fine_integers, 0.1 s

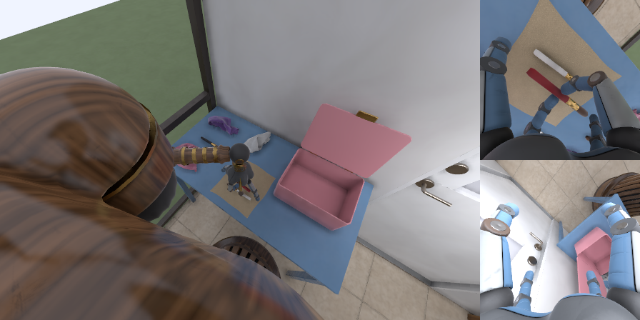R 604 -543 1289, 0 0 -100, 0 100 0, 195, tips 0 -110 179, 109 0 179, 0 109 179, -109 0 179. L 392 255 851, -1 0 -100, -99 12 1, 13, tips 0 16 162, 121 0 174, 0 -17 163, -121 0 174. Base. Head 35 58. Camera 91 38 1685, 43 31 -85, 57 -82 0
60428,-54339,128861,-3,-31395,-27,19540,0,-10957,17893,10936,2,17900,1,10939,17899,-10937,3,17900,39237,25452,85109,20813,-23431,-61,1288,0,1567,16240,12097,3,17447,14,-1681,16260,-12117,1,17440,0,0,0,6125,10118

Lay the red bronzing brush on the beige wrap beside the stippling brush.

60430,-54341,128853,-3,-31393,-11,19540,0,-10955,17894,10935,2,17900,1,10935,17900,-10935,2,17900,38919,24162,84308,21981,-22403,-59,0,0,1276,16068,12061,3,17465,13,-1248,15987,-12210,0,17428,2,-5,-3,6107,10119
